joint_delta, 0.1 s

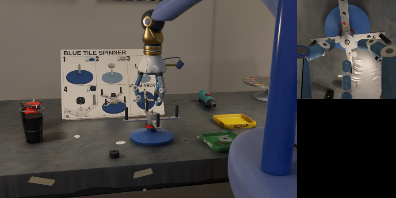R joints -26 41 30 87 -23 58 -94, 428 373 137, 1 0 -100, -91 41 -1, 47, tips 0 -31 147, 27 16 147, -27 16 147. Torso joints 499. Base. Camera -597 384 395, 97 0 -24, 0 -100 1

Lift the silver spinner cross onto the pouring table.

R487513478512503470499501t500501500i500499500m500500500 B500500500
